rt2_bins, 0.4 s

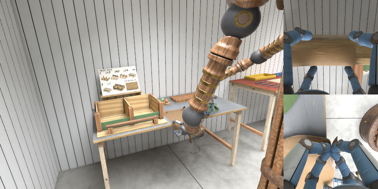R 704 -148 39, 0 0 -100, -70 72 0, 2, tips 0 -12 173, 11 0 172, 1 9 172, -9 -2 171. L 708 114 -28, 95 -2 -31, -20 71 -68, 123, tips 0 71 179, 72 0 179, 0 -71 179, -71 0 179. Base. Camera -408 789 683, 92 -27 -30, -31 -95 -7

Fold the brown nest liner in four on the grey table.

0 128 128 128 128 128 128 255 128 128 128 128 128 128 128 128 128 128 128 128 136 128 128 128 128 128 94 128 128 128 128 128 128 128 128 128 128 128 128 128 128 128
